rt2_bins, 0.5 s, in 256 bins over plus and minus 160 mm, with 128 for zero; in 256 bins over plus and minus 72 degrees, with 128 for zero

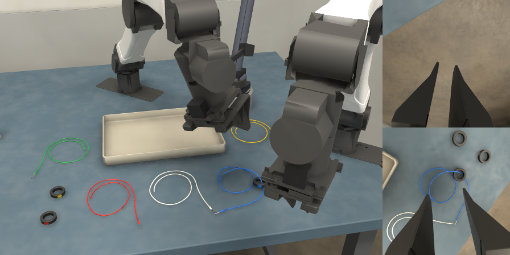R 269 125 122, -18 30 -94, 8 95 29, 42. L 423 299 119, 11 -1 -99, 1 100 -1, 20. Camera 913 386 553, -73 -42 -54, -49 87 -1

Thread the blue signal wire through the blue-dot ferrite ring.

0 127 126 128 127 128 128 113 128 128 128 128 128 128 188
